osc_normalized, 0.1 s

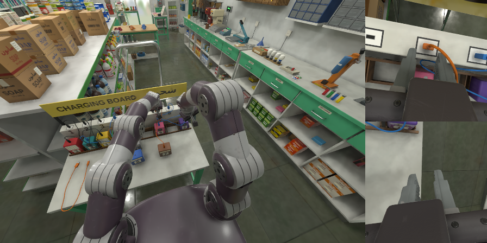R 501 -225 226, 27 -29 -92, 21 -91 35, 26. L 694 -21 184, 52 0 -86, -1 -100 0, 31. Base. Camera 20 -24 784, 64 -19 -75, -29 -96 0

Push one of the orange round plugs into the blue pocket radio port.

[-0.006, -0.002, -0.011, -0.171, 0.085, 0.270, 0.45, -0.111, 0.040, 0.084, -0.003, 0.012, 0.013, 0.34, 0.000, 0.000, 0.000]
